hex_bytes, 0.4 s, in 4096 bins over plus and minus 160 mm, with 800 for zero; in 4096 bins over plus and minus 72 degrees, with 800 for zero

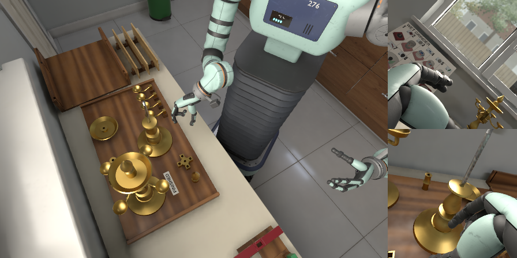R -22 667 403, -5 92 -39, -99 0 13, 28, tips 13 11 105, 13 66 105, 5 37 61. L 396 580 215, -92 -9 37, 37 9 93, 81, tips 13 10 103, 18 -89 104, 3 -89 105. Camera 829, 2 87 49, 100 -2 0

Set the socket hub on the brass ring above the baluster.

95A711BF87B68178B291E8008008008008008008008008007FF7FF802800800800000800800800800800800800800800
